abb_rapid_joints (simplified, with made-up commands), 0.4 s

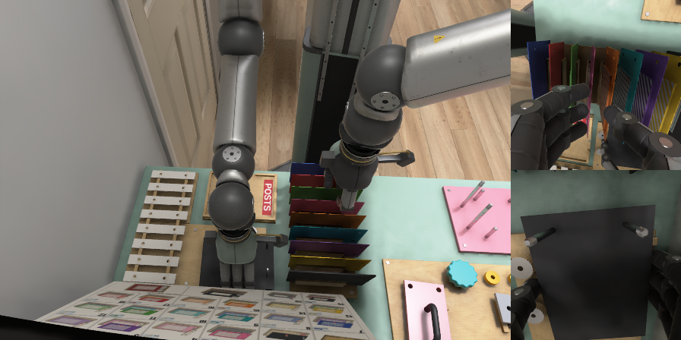R joints 11 -3 -13 75 -1 -86 0, 516 -122 20, 1 2 -100, 97 25 1, 112, tips 0 -67 145, 23 63 147, 0 63 147, -23 63 147. L joints 91 15 -121 107 -59 -2 13, 389 48 177, -11 -2 -99, 97 21 -12, 15, tips 0 17 145, 23 -15 147, 0 -15 147, -23 -15 146. Torso joints 913. Base. Camera 793 0 783, -55 -17 -82, -26 96 -2
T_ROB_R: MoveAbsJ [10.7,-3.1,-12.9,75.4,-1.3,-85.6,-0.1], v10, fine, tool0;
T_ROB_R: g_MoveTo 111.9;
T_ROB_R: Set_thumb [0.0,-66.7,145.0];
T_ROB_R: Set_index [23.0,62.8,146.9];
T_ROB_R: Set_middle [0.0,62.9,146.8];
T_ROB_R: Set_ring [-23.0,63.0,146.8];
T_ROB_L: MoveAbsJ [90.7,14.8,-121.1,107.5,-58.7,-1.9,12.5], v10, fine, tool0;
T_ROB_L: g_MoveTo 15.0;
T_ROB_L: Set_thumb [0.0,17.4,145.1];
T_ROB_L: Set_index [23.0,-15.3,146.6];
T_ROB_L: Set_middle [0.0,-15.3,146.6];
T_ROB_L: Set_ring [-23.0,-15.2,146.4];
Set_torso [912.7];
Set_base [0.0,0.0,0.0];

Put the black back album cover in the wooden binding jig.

T_ROB_R: MoveAbsJ [6.6,-2.9,-12.0,83.7,-1.5,-90.0,-0.3], v100, fine, tool0;
T_ROB_R: g_MoveTo 96.9;
T_ROB_R: Set_thumb [0.0,-58.0,146.9];
T_ROB_R: Set_index [23.0,57.9,147.8];
T_ROB_R: Set_middle [0.0,58.0,147.8];
T_ROB_R: Set_ring [-23.0,58.2,147.8];
T_ROB_L: MoveAbsJ [90.7,14.8,-121.1,107.7,-58.7,-2.0,12.7], v10, fine, tool0;
T_ROB_L: g_MoveTo 15.2;
T_ROB_L: Set_thumb [0.0,17.1,145.4];
T_ROB_L: Set_index [23.0,-15.7,146.7];
T_ROB_L: Set_middle [0.0,-15.7,146.7];
T_ROB_L: Set_ring [-23.0,-16.0,146.9];
Set_base [-0.1,-0.1,0.0];
